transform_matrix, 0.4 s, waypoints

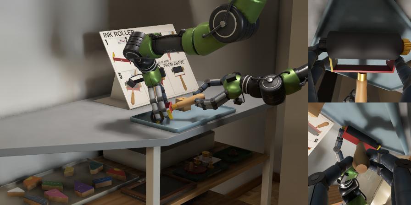R 472 62 82, 74 56 -36, -66 53 -53, 19, tips 0 -18 145, 12 19 146, -12 19 146. L 558 137 43, -26 -20 -95, 55 -83 3, 109, tips 0 67 146, 12 -66 147, -12 -52 147. Base. Camera -484 1368 473, 64 -73 -25, -75 -66 1
right matrix: 0.105 -0.662 0.742 0.472 -0.632 0.532 0.564 0.062 -0.768 -0.528 -0.363 0.082; gripper: 0.019; thumb: 0.000 -0.018 0.145; index: 0.012 0.019 0.146; middle: -0.012 0.019 0.146
left matrix: 0.793 0.553 -0.256 0.558 0.516 -0.832 -0.202 0.137 -0.325 0.028 -0.945 0.043; gripper: 0.109; thumb: 0.000 0.067 0.146; index: 0.012 -0.066 0.147; middle: -0.012 -0.052 0.147
base: 0.000 0.000 0.000

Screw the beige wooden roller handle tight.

right matrix: -0.308 -0.594 0.743 0.471 -0.198 0.804 0.561 0.061 -0.931 0.026 -0.365 0.083; gripper: 0.004; thumb: 0.000 -0.006 0.140; index: 0.012 0.009 0.144; middle: -0.012 0.009 0.143
left matrix: 0.795 0.553 -0.250 0.558 0.513 -0.832 -0.210 0.137 -0.324 0.039 -0.945 0.044; gripper: 0.095; thumb: 0.000 0.044 0.150; index: 0.012 -0.047 0.150; middle: -0.012 -0.031 0.146
